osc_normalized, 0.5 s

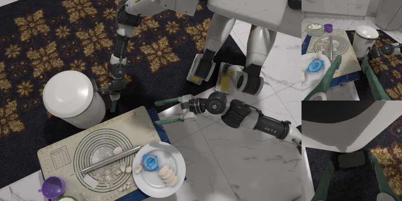R 443 -577 65, 21 -27 -94, -78 -63 0, 124. L 507 -238 450, 32 -79 -52, -93 -37 0, 70. Camera 730 -208 1330, -29 -9 -95, -34 94 1

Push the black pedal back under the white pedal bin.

[-0.150, 0.182, 0.523, 0.000, 0.000, 0.000, -1.00, 0.000, 0.000, 0.000, 0.000, 0.000, 0.000, -0.13]
